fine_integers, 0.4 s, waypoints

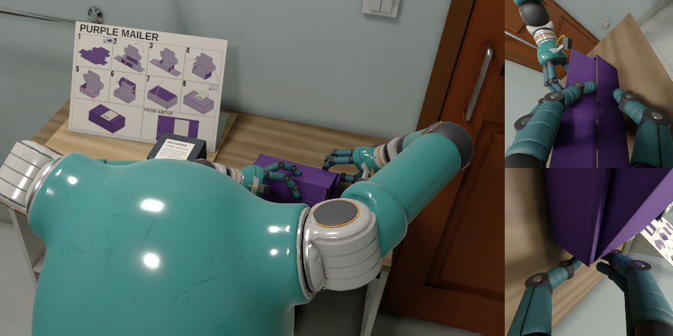R 613 -167 51, 20 74 -65, -14 68 72, 20, tips 0 -19 145, 12 18 147, -12 18 147. L 468 -94 83, 47 -80 -38, -61 2 -79, 50, tips 0 46 146, 12 3 144, -12 -46 147. Base. Camera -524 -252 995, 74 19 -64, 28 -96 4
61311,-16657,5053,-687,26538,11768,1966,0,-1878,14520,1151,1781,14669,-1151,1814,14654,46816,-9438,8332,13265,-22392,17460,5004,0,4555,14609,1152,303,14438,-1152,-4622,14742,0,0,0

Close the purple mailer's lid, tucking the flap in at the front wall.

61284,-16647,5007,-710,26535,11777,1956,0,-1856,14514,1152,1844,14691,-1151,1822,14650,46549,-9378,7516,13347,-22367,17301,5882,0,4577,14608,1151,-562,14378,-1151,-5442,14559,1,-18,0
